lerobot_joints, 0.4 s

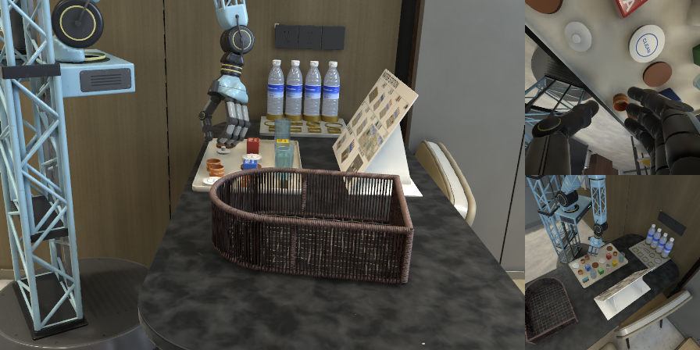R joints 14 34 -14 136 -16 24 58, 377 -232 89, -28 -13 -95, 37 -93 2, 46, tips 0 -36 176, 30 33 178, 0 33 178, -30 34 178. Torso joints 509. Base. Camera -353 -1631 523, 50 80 -33, 85 -53 2
{"j1.pos": 13.5, "j2.pos": 33.7, "j3.pos": -14.3, "j4.pos": 135.8, "j5.pos": -15.9, "j6.pos": 23.6, "j7.pos": 57.7, "grip.pos": 30, "thumb_x.pos": 0.0, "thumb_y.pos": -35.7, "thumb_z.pos": 175.8, "index_x.pos": 30.3, "index_y.pos": 33.4, "index_z.pos": 178.1, "middle_x.pos": 0.0, "middle_y.pos": 33.5, "middle_z.pos": 178.1, "ring_x.pos": -30.3, "ring_y.pos": 33.8, "ring_z.pos": 178.0, "t1.pos": 509.1, "forward.pos": 0.0, "left.pos": 0.0, "turn_left.pos": 0.0}

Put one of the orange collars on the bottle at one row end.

{"j1.pos": 21.2, "j2.pos": 36.9, "j3.pos": -13.9, "j4.pos": 132.3, "j5.pos": -7.5, "j6.pos": 28.0, "j7.pos": 64.6, "grip.pos": 30, "thumb_x.pos": 0.0, "thumb_y.pos": -35.7, "thumb_z.pos": 175.8, "index_x.pos": 30.3, "index_y.pos": 33.5, "index_z.pos": 178.1, "middle_x.pos": 0.0, "middle_y.pos": 33.3, "middle_z.pos": 178.1, "ring_x.pos": -30.3, "ring_y.pos": 33.6, "ring_z.pos": 178.0, "t1.pos": 507.7, "forward.pos": -0.2, "left.pos": 0.0, "turn_left.pos": 0.0}
